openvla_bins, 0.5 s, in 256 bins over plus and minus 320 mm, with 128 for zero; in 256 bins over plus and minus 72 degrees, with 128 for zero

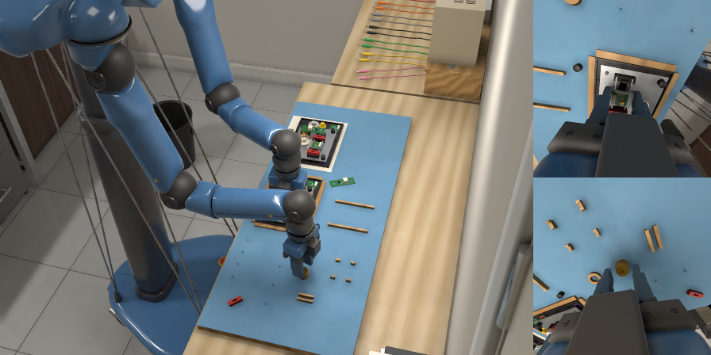R 90 224 1694, 7 71 70, -54 62 -57, 36. L 63 76 1842, 6 72 70, -95 -16 26, 39. Base. Camera 1400, -7 -71 -70

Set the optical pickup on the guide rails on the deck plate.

128 131 131 128 128 128 98 128 128 129 128 128 128 90 128 128 128
